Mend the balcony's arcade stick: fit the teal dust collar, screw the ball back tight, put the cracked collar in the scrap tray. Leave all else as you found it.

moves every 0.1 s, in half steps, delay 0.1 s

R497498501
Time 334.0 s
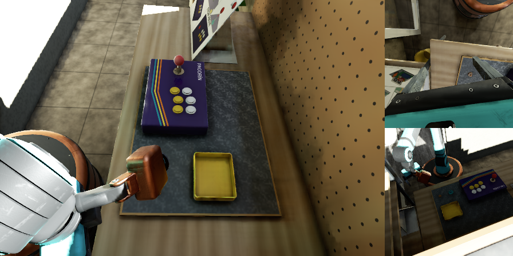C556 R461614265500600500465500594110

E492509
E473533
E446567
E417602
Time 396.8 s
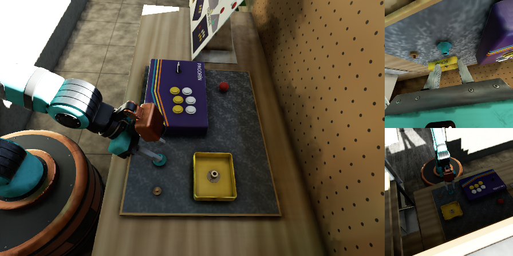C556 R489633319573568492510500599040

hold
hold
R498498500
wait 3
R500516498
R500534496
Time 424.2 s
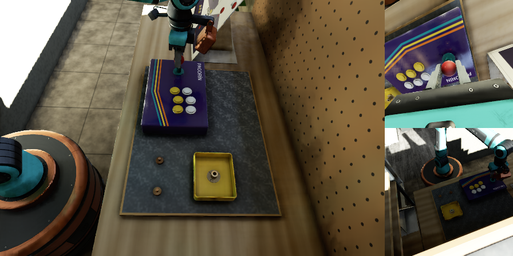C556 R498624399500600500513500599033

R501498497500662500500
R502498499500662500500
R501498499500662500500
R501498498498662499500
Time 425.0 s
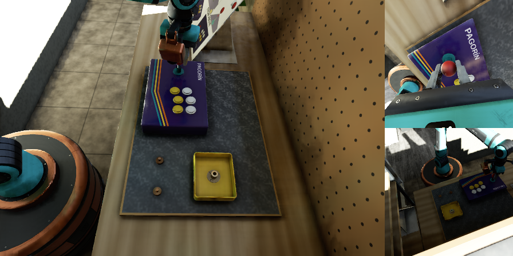C556 R498624399500600500594500467033

R499498498500616500500
R499498498500570500500
hold
hold
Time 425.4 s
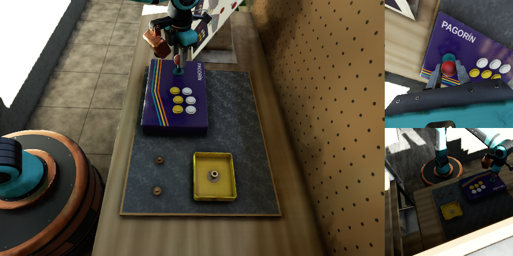C556 R498624399500600500560500420033

R498498499500504500500
hold
hold
R498498499500500500514
R498498499500500500511
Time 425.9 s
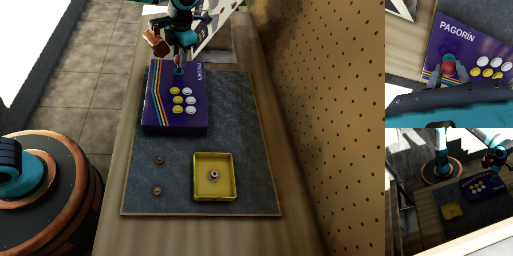C556 R498624399500600500558500418033

hold
hold
R498498499500492500500
R498498499500454500500
R498498499500408500500
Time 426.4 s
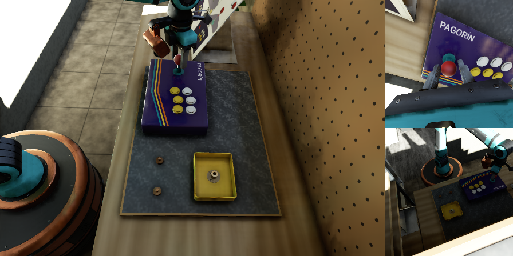C556 R498624399500600500558500418044

R498498499500370500500
R499496499500350500500
R499496498500342500500
R499496498500338500500
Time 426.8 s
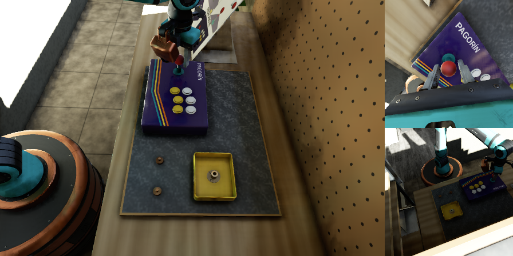C556 R498624399500600500591500459044

R498498500500338500500
R498498500500338498500
R498498500500338498500
R498498499501338498500
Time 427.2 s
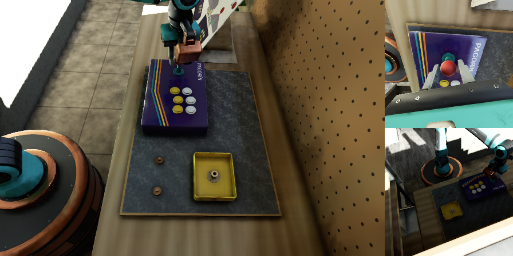C556 R498624399499600500592501540044

R498498499500338500500
R499498499500338500500
R499498498500338500500
R497496499500338500500
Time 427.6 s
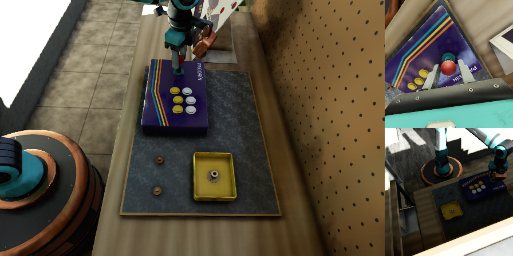C556 R498624399500600499532500595044

R498496498500338500500
R498496500500338500500
R498498499502338501500
R498498499502338501500
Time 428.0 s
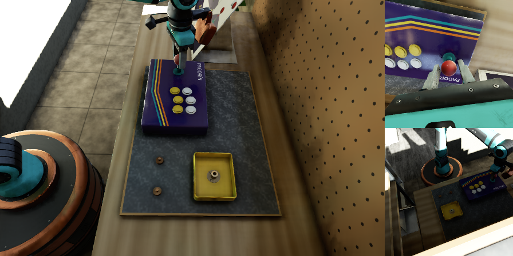C556 R498624399500600499451501587044

R498498499502338501500
R499498498500338500500
R499498498500338500500
R500498500500338500500
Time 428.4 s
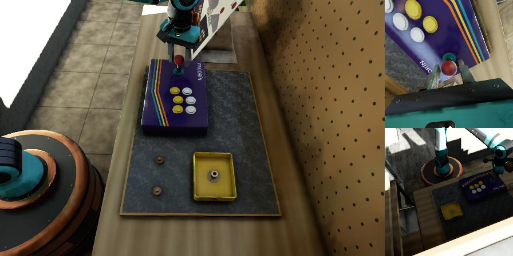C556 R498624399500600500402500522044

R498498500500338500500
R498498500500338500500
R498498499500338500500
R498496499500338500500
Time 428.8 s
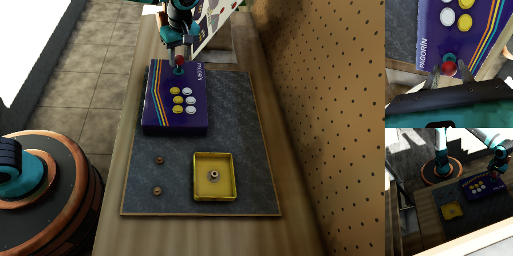C556 R498624399500600500418500442044

R499496499499338501500
R499498498498344501500
R498498501498384501500
R498498500500430500500
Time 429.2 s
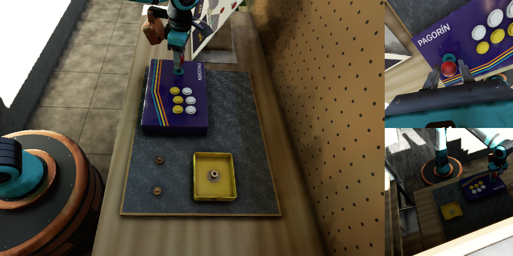C556 R498624399500600500488500401044

hold
R498498498500490500480
R498498498
hold
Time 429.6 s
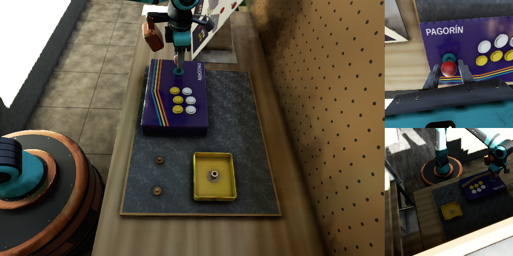C556 R498624399500600500518500402034

hold
R498498500500508500500
R498498500500546500500
R498498500500592500500
R498498500500630500500
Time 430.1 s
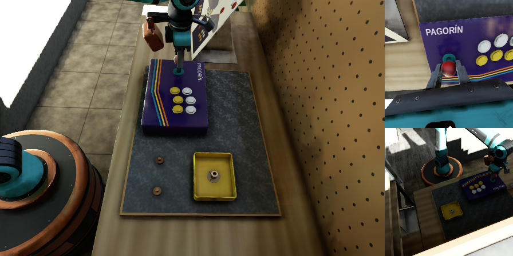C556 R498624399500600500514500401032

R498498498500650500500
R498498498500658500500
R499498498500662500500
R499498498500662500500
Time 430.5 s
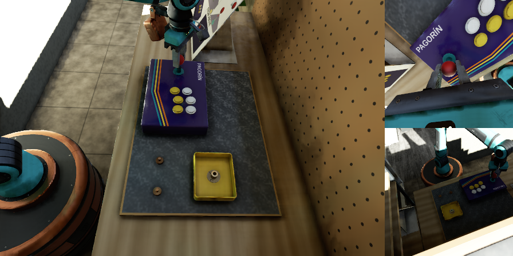C556 R498624399500600500447500415032

R499498499500662500500
R500498500500662500500
R500498500500662500500
R500498500500662500500
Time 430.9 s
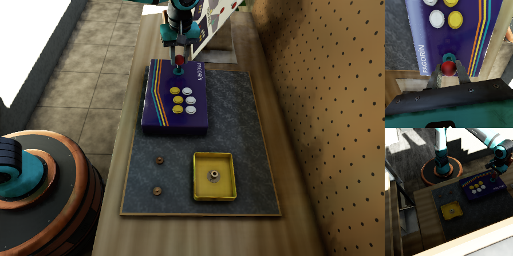C556 R498624399500600500402500482032

R500498500500662500500
R500498500500662500500
R500498500500662500500
R500498500500662500500
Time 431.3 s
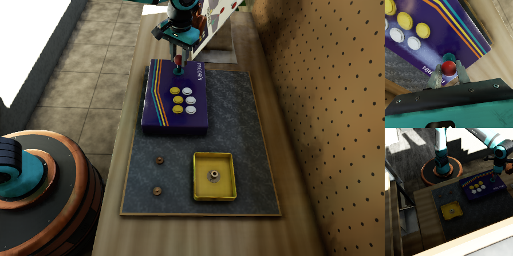C556 R498624399500600500421500561032

R500498500500662500500
R500498500500662500500
R500498500500664500500
R500498500500664500500
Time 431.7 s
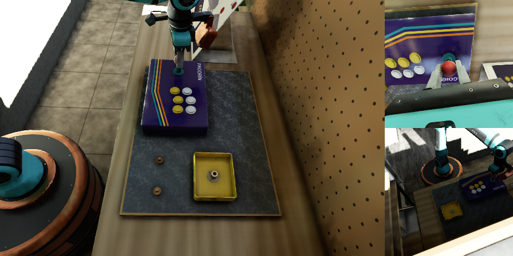C556 R498624399500600500492500600032

R500498498500664500500
R501498497500662500500
R501498497500662500500
R501498499500662500500
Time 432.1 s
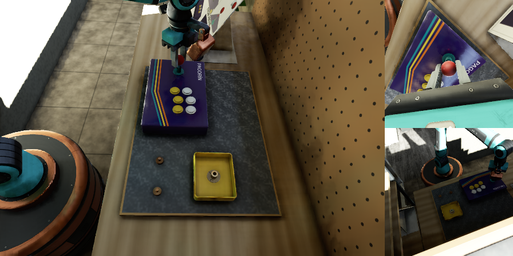C556 R498624399500600500569500572032

R501498498500662500500
R501498498500662500500
R500498498500662500500
R500498498500662500500
